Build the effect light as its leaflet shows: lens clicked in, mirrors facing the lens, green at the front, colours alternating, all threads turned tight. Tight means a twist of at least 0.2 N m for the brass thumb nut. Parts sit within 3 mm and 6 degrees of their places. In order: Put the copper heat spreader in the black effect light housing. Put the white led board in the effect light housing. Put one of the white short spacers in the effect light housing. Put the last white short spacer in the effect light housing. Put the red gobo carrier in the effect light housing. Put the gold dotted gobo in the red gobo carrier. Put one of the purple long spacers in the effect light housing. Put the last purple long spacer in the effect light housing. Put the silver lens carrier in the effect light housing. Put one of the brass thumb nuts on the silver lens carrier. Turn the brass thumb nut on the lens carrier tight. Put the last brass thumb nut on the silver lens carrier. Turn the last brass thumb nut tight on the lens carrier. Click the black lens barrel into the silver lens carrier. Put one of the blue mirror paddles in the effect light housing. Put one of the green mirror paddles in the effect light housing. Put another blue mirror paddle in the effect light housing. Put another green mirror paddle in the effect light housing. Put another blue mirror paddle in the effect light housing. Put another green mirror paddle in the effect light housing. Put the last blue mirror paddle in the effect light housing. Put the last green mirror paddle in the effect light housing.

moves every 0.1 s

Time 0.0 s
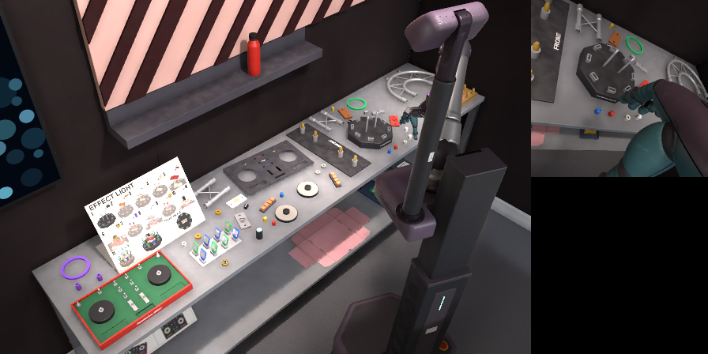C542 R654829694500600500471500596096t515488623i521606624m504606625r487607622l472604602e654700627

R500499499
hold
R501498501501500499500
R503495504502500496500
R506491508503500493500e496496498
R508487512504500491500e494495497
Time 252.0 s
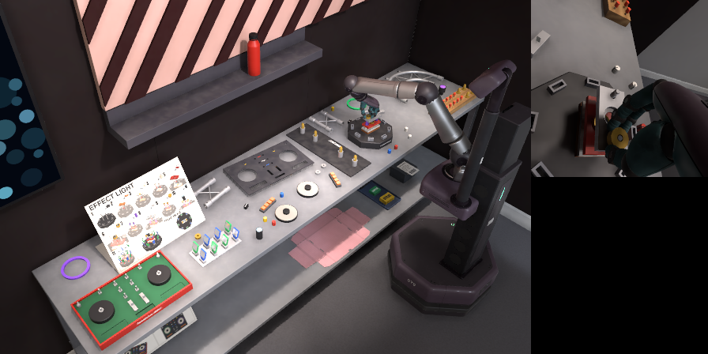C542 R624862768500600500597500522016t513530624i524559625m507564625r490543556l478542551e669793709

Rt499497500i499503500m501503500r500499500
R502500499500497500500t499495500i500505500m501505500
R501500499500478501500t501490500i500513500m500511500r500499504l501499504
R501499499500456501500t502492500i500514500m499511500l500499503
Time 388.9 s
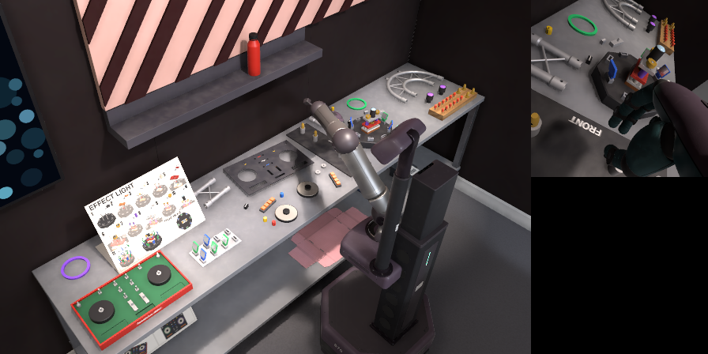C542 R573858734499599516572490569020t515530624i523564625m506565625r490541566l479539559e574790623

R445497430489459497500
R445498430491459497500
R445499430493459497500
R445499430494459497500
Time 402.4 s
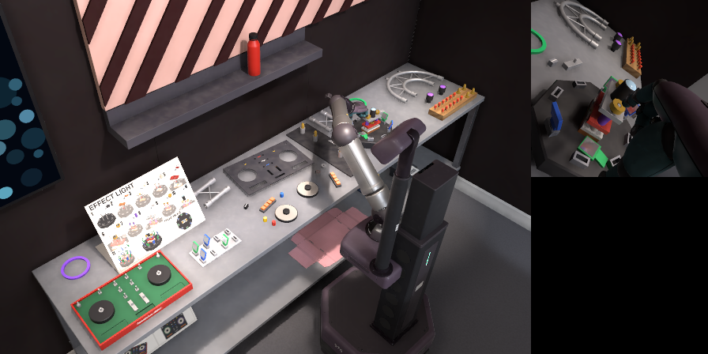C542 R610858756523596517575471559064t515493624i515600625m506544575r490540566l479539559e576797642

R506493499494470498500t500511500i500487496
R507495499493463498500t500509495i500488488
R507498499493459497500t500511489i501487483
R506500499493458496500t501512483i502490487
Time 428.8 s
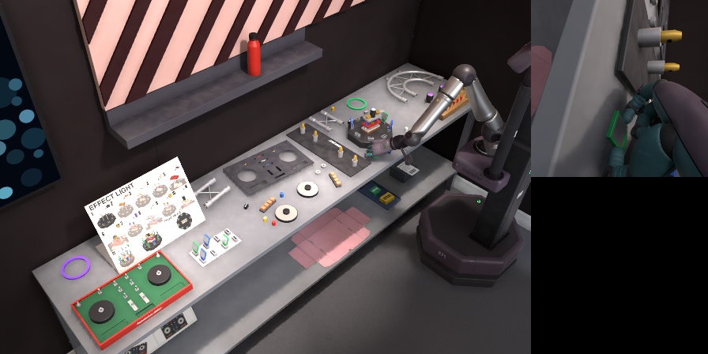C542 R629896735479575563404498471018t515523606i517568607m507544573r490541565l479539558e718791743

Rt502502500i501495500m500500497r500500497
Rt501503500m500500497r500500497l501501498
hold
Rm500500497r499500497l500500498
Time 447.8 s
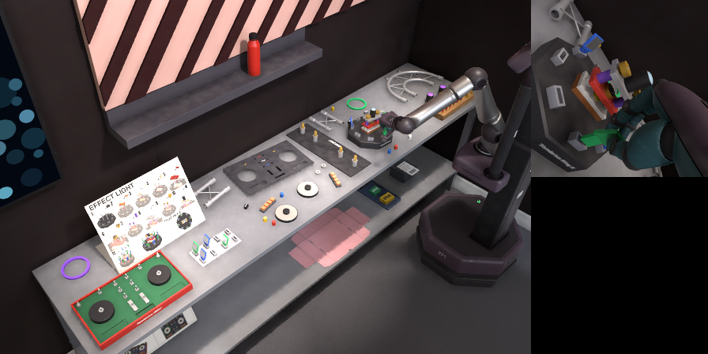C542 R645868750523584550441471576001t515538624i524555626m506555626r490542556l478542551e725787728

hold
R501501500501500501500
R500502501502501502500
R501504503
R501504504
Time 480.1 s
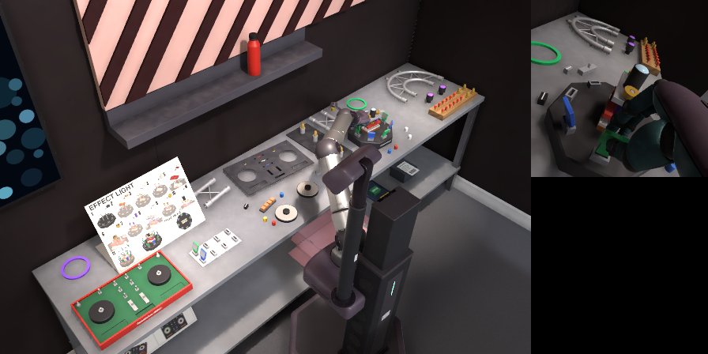C542 R611868756508593537577471557001t515537624i523553626m506553625r490543556l478542551e560812637

hold
hold
hold
R500499499499501500500
R500500500
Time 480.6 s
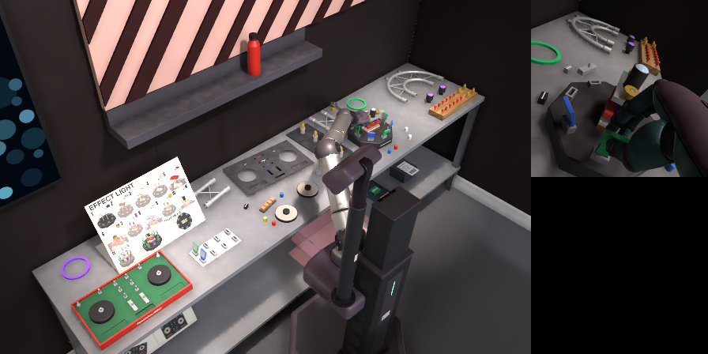C542 R611868756508593536577471557001t515537624i523553626m506553625r490543556l478542551e559812636

R501502501499502500500
R502503501499501500500t502514495i499493498r500500499
R503503501
R503504500
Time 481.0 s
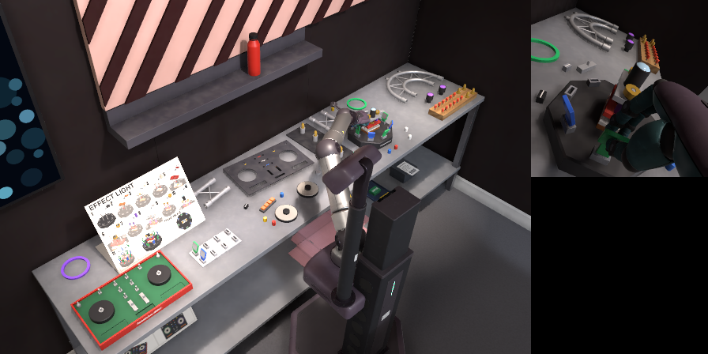C542 R611869757509593535577472556001t515537624i524553626m506554625r490543556l478542551e560813638

R502505499
R501507499
R500508499
R500509499
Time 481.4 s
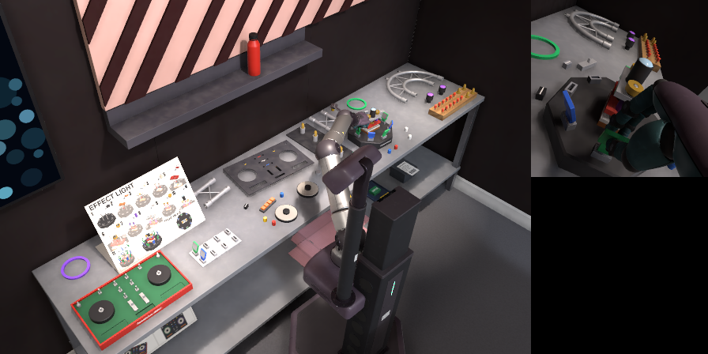C542 R612871757509593535577472557001t515537624i524553626m506554625r490543556l478542551e560814638

hold
hold
hold
hold
Rt501510497i499494498m500496499
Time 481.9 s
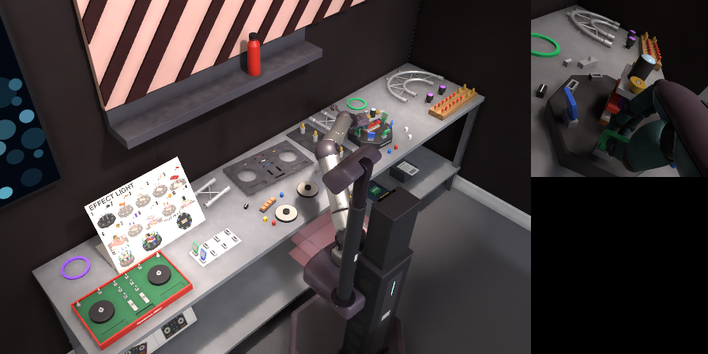C542 R612872757509593535577472557001t515537624i524553626m506554625r490543556l478542551e560815638

Rt500504499i500498499m500498499
Rt500499500i500501500m500501500
R499498498t500497500i500504500m500503499
R497488497t500495500i500505500m500505500
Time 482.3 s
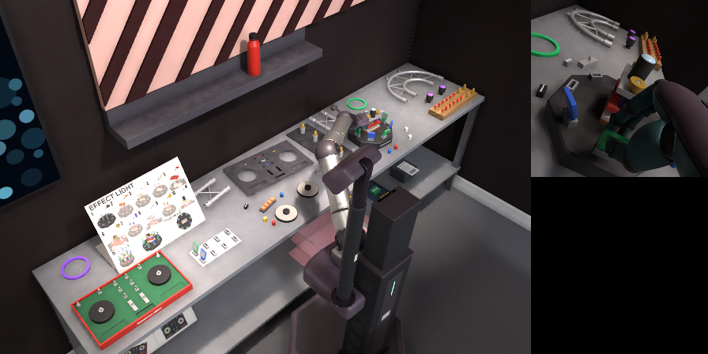C542 R612873757509593535577472557005t515535624i525555626m506556625r490543556l478542551e560815638

R493478493t500491500i499512500m500510500r500498504l500499504
R482471481499500500500t500495500i499509499m500508500r500499504l500499503
R470472467498500501500t500498500i499505499m500504500r500498507l501498506
R456476453496499502500m500501500l500500503e474461457
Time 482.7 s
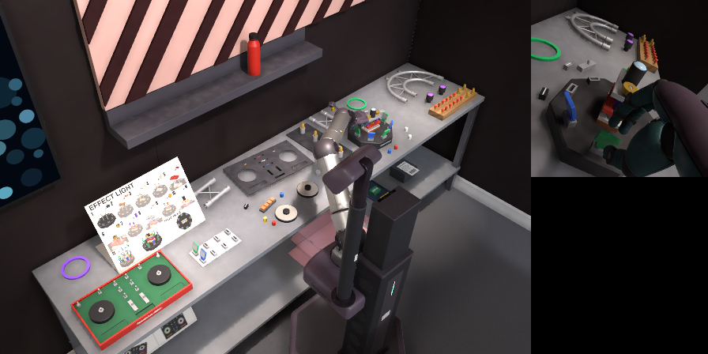C542 R607866752509594534577472557021t515529624i524565625m506564625r490541560l478540554e556809634

R448482443495499503500r500500504l500500503
R443486437494499503500r500500502l500500502
R441490434494499503500r500500502
R440492433494499503500
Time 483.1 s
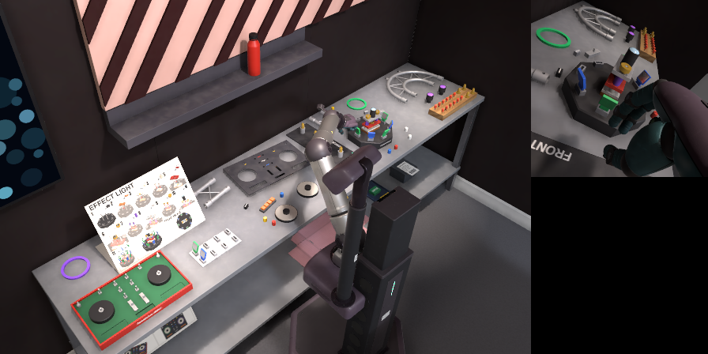C542 R590860734505595530578477559020t515529624i524565625m506564625r490540565l478540558e547797617

R440494433494499503500r500500501l501500501
R440496433494499503500r500500501
R440497433494499503500
R440497433494499503500l500499501
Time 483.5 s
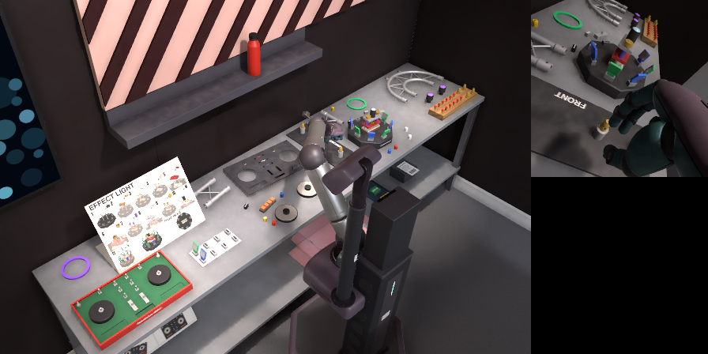C542 R571859713502597524577483561020t515529624i524565625m506564625r490540566l479540559e541789597

R440498433493499504500
R440498433493499504500
R440499433493499503500
R440499434494499503500
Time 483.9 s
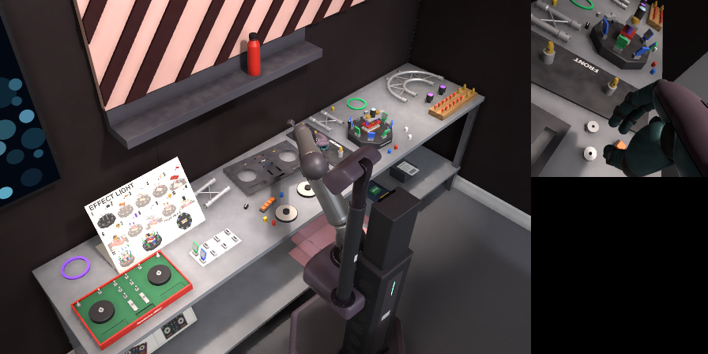C542 R552858692498598518577490563020t515529624i524565625m506564625r490540566l478539560e541783579

R440499434494499503500
R440500434494499503500e519490465
R440500434494499503500
R440500433494499503500
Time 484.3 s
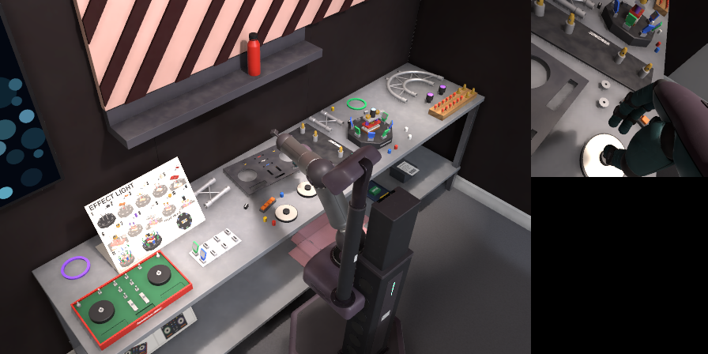C542 R533859672495599512577496564020t515529624i524565625m506564625r490540566l478539560e547780567

R440500433494499503500
R440501433493499503500
R440501434493499503500
R439501434493499503500
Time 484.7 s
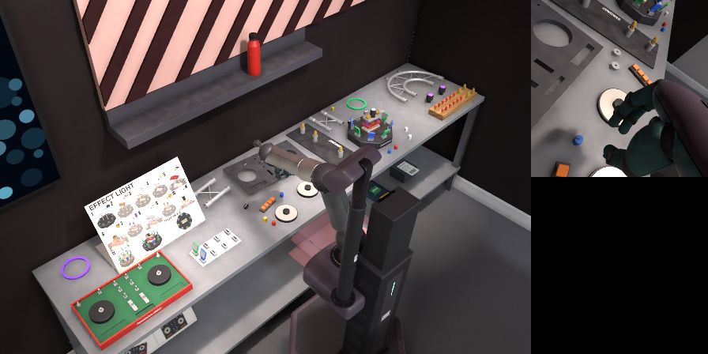C542 R514859651492599506576502565020t515529624i524565625m506564625r490540566l478539560e550779561

R439502433494499503500
R439503433494499503500
R439503433494499503500
R439503433494499503500
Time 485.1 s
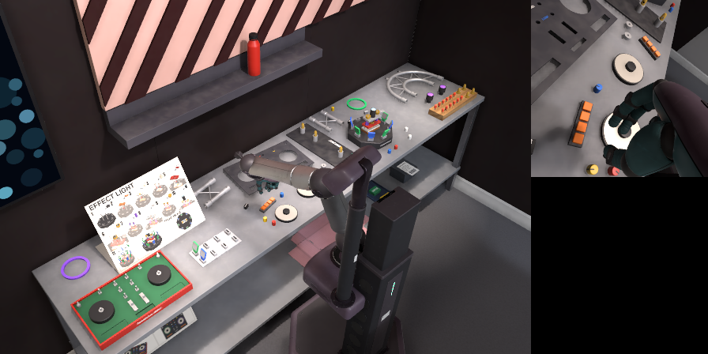C542 R495860630489599500575508565020t515529624i524565625m506564625r490540566l478539560e547781556

R440504434494499503500
R440505434494498504500
R440505434493498504500
R440506434493498504500
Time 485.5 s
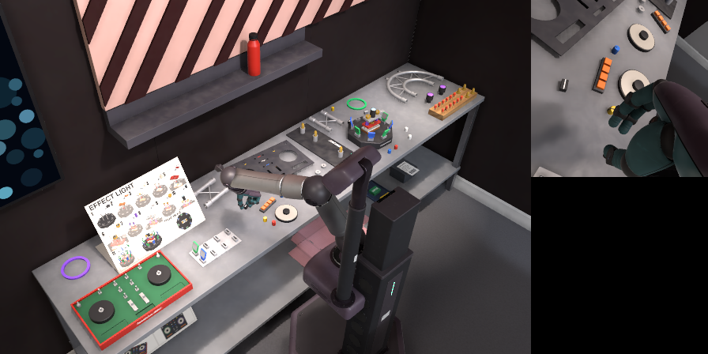C542 R475861609485599494574515566020t515529624i524565625m506564625r490540566l478539560e540785551

R441507434493499503500
R441508434494499503500
R441510435494499503500
R443512437494499503500
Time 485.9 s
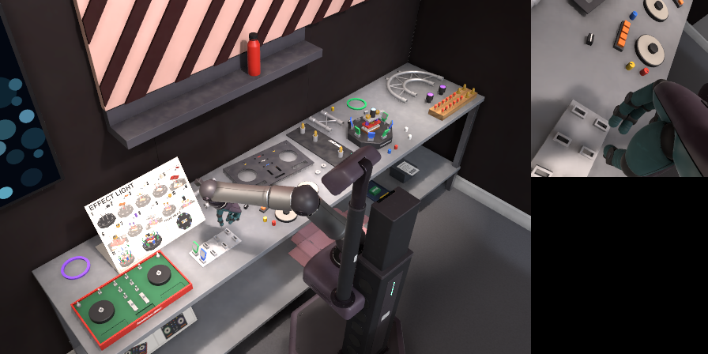C542 R456864588483598488573521565020t515529624i524565625m506564625r490540566l478539560e530792546

R448515442494499503500
R460518455
R473520469497499502500
R485516484
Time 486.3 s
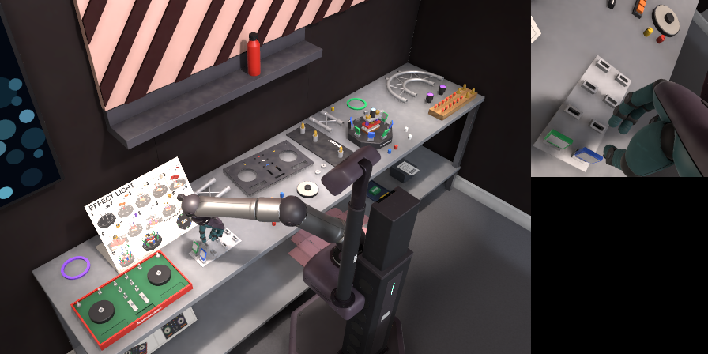C542 R442869573481597483572526565020t515529624i524565625m506564625r490540566l478539560e520801544

hold
hold
hold
hold
hold
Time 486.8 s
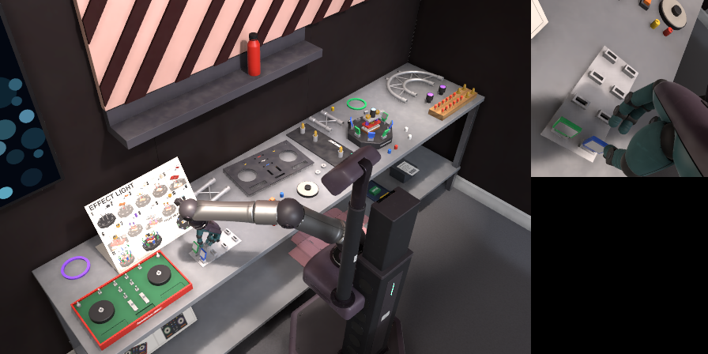C542 R440872571480596482571527565020t515529624i524565625m506564625r490540566l478539560e519802543

hold
R502499500
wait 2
R500510498
R498520496500501500500e493510494
R496528494e490514492
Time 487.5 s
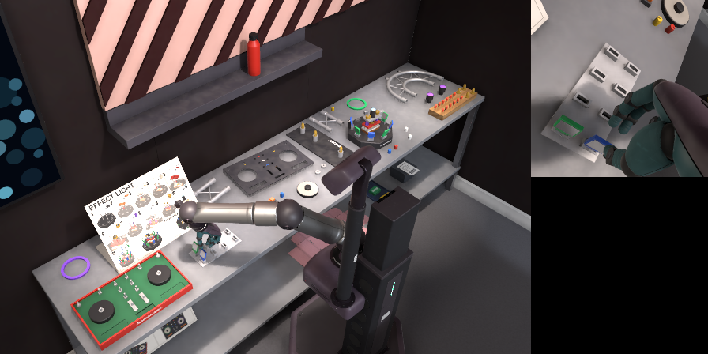C542 R440875570480596482571527565020t515529624i524565625m506564625r490540566l478539560e518803543

R495528494
R496520495
hold
hold
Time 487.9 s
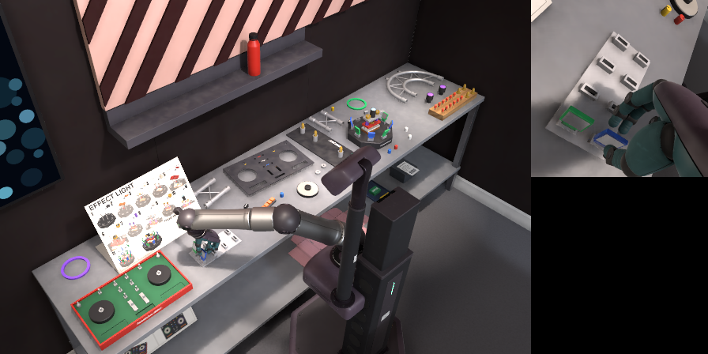C542 R438881569480596482572527564020t515529624i524565625m506564625r490540566l478539560e516807541

hold
hold
Rt500505500i500496500m500495500
hold
Ri500496500m500495500
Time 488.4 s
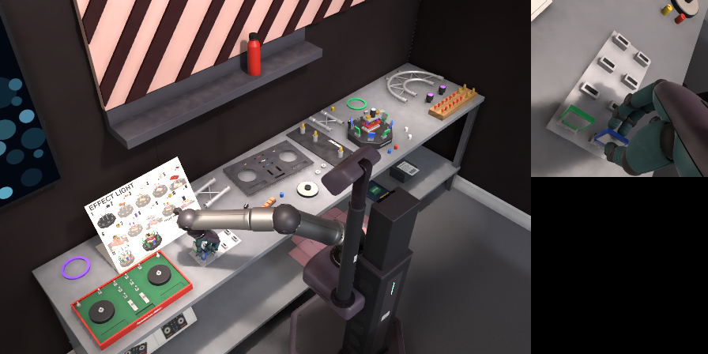C542 R438882569480596482572527564012t515533624i524561625m506560625r490540566l478539560e516807541

Rt500504500i500496500m500495500
Rt500504500i500496500m500495500
Rt500504500i500496500m500495500
Rt500504500i500496500m500494500
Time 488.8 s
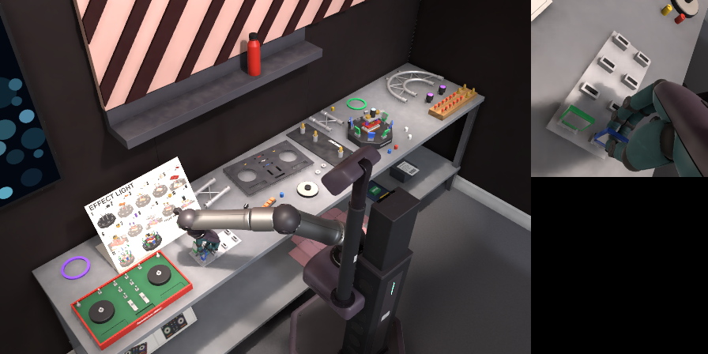C542 R438882569480596482572527564004t515537625i524557625m506555626r490540566l478539560e516807541

Rt500499500i500496500m500499499
R501498500i500495500m500500499
R501497500t500503499m500498499
R501492500t500509498i499499499m500495499r500500499
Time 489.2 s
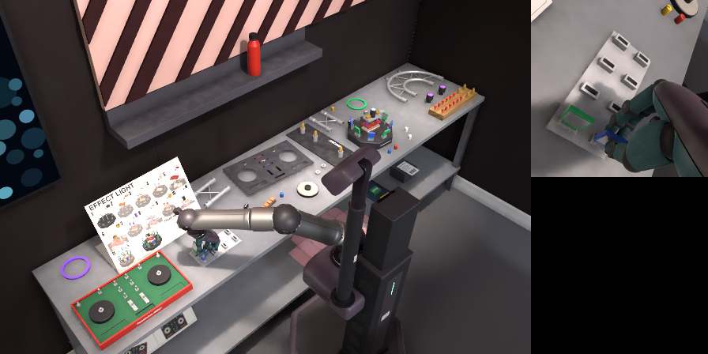C542 R438881569480596482572527564003t515535625i524553626m506554626r490540566l478539560e516807541

R501486501t501515495i499498498m499493497r500500497l501501498
R502477502t502518494i498496497m499492496
R504469505500499500500i499494497r500500497l501501497
R511460519500496500500t501515495i499493497r500500497
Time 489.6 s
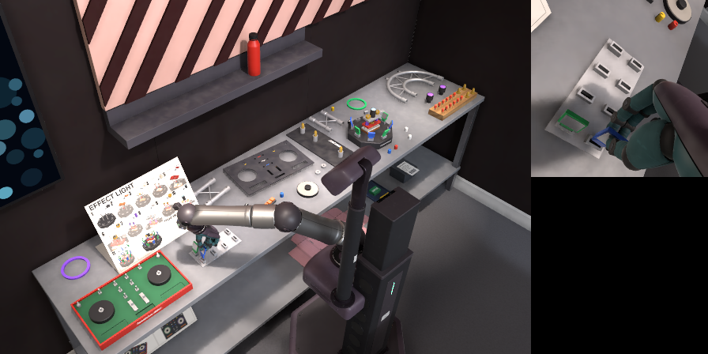C542 R439874570480596482571527565001t515538624i524555625m506554626r490540563l479540557e517805542

R518455535500493500500t501514495l500500498
R527455553500490500500r500500497l500500498
R533458564501488499500
R537463572501486499500m499492496r500501497l500501498
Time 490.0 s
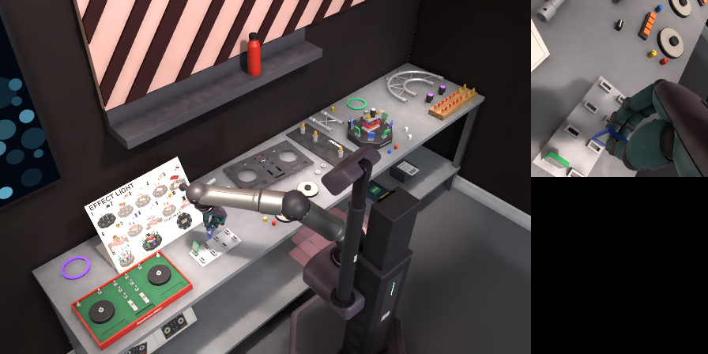C542 R446861585482596480564526572001t515538624i524555625m506554626r490540560l479540554e523797547

R539468574502485499500
R539473575502485499500r500501497l500501498
R537478571502486499500
R531486560501489499500
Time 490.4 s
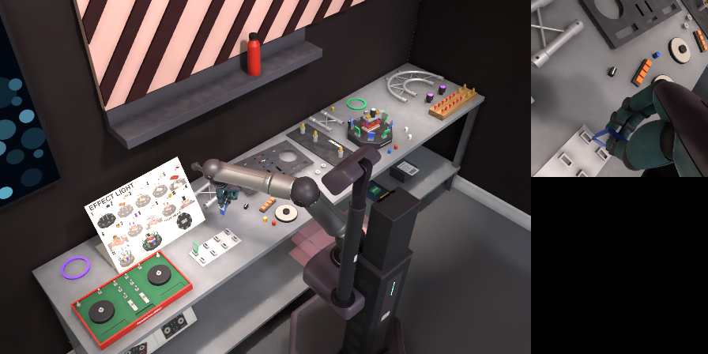C542 R458853608487597479552525582001t515538624i524555625m505554626r490541557l478541552e531789555

R524493545501491499500i498493498m500491496r500501499l500501498
R516498528
R509499514501497500500
hold
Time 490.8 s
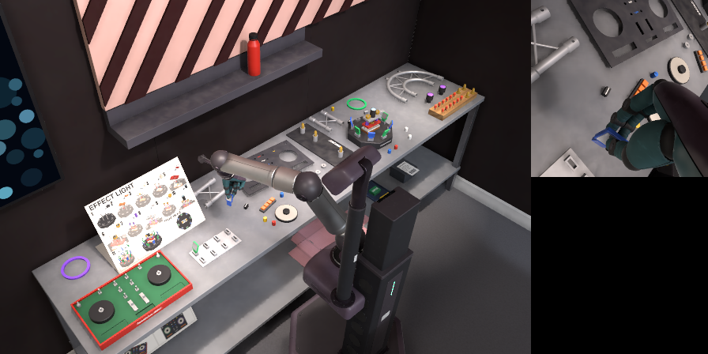C542 R462852618489597479547524585001t515538624i524555625m506553626r490542556l478542551e534787559

hold
hold
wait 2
B500497500
B500492500
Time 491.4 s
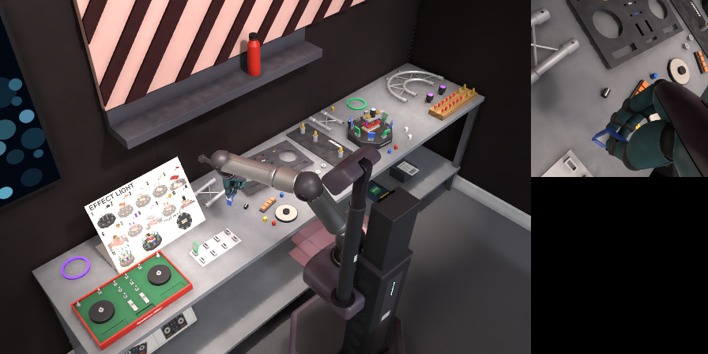C542 R463852618489597479547524585001t515538624i524554625m506553626r490542556l478542551e535787559

B500486500
B500480501
B500474501
B501468501
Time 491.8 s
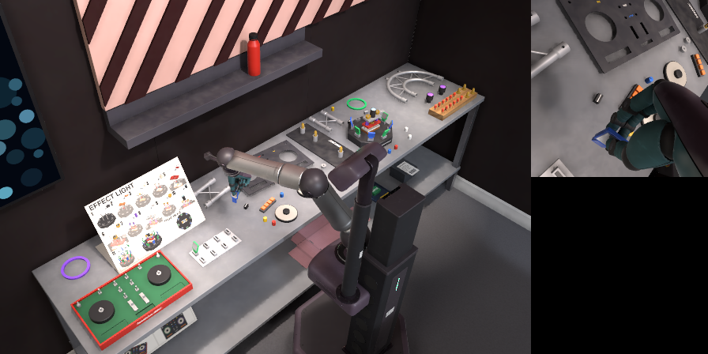C542 R469852623489597479547524585001t515538624i524554625m506553626r490542556l478542551e541787564

B501463500
B500458501
B500453501
B501448501
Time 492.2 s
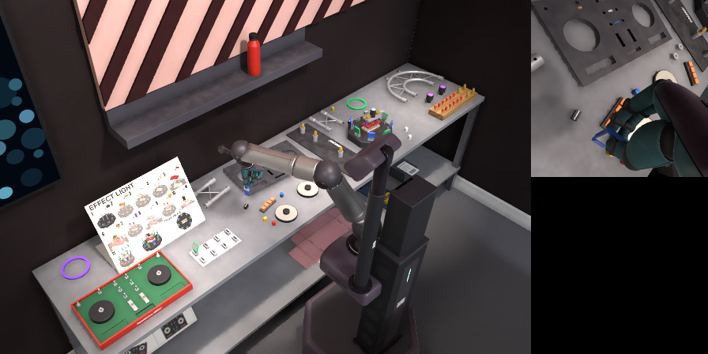C542 R482852634489597479547524585001t515538624i524554625m506553626r490542556l478542551e554787575

Rt500514495r499501500 B501444501
B501440502
B500437502
B500434501
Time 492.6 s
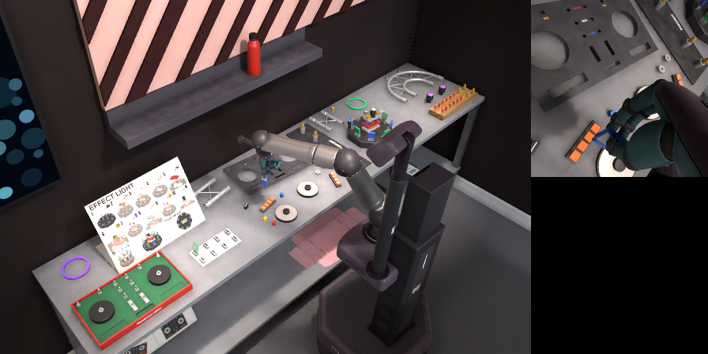C542 R501852650489597479546524585001t515538624i524554625m506553626r490543556l478542551e573787592

B501431501
B501429502
B501427502
B501426501
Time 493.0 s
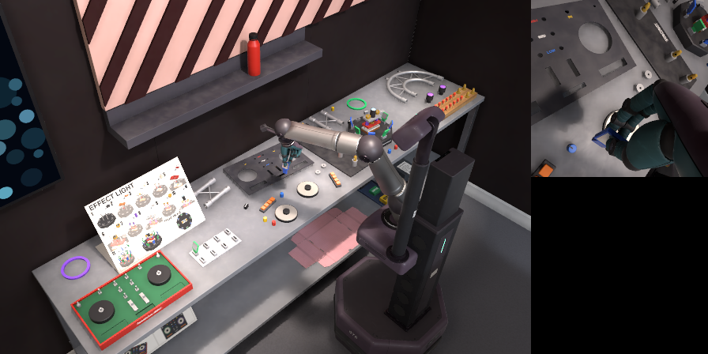C542 R523852669489597479546524586001t515538624i524554625m506553626r489543556l478542551e596787611

B501425501
B501425502
B500425502
B500425502
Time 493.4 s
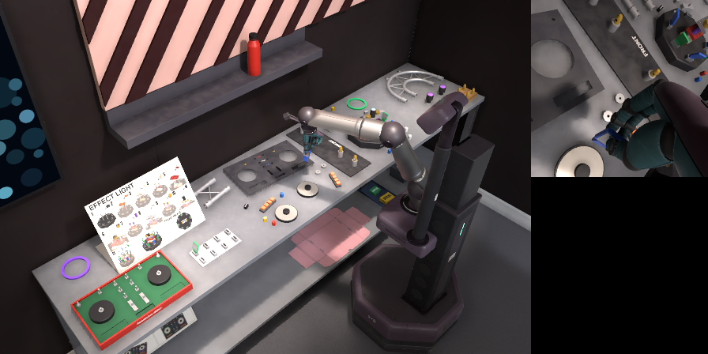C542 R547852690489597479546524586001t515538624i524554625m506553626r489543556l478542551e620787632

B501426501
B501428501
R501500500 B501431502
B501434502
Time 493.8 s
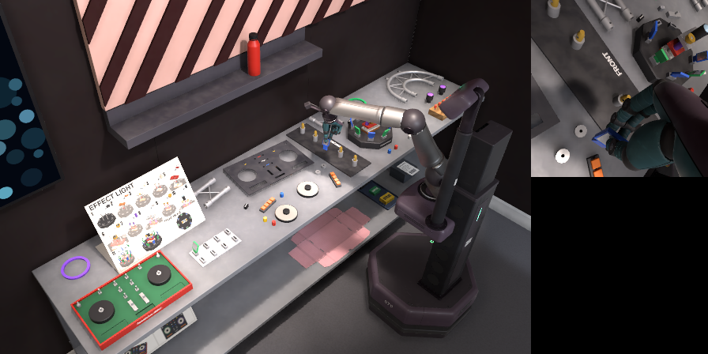C542 R570852710489597479545524586001t515538624i524554625m506553626r489543556l478542551e643787652

B501436501
B500439501
B500443501
B501448501
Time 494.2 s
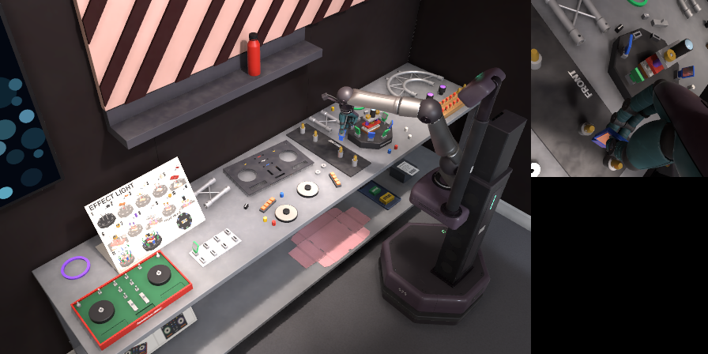C542 R590852727489597479545524586001t515538624i524554625m506553626r489543556l478542551e663787670

B501452501
B501457501
B500462501
Rt499514496m499491495 B500467501
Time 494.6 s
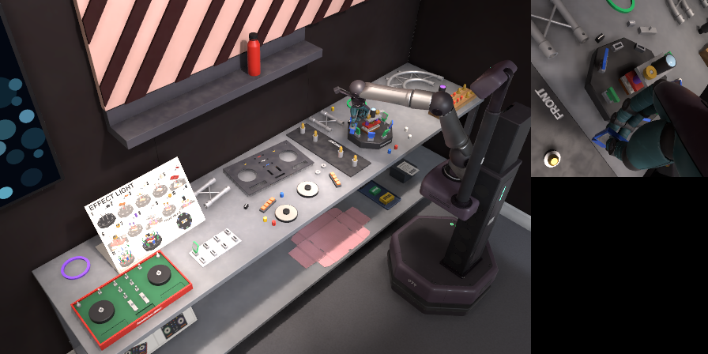C542 R604852739489597479545524586001t515538624i524554625m506553626r489543556l478542551e677787682

B500472501
B500478501
B500484500
B500491500
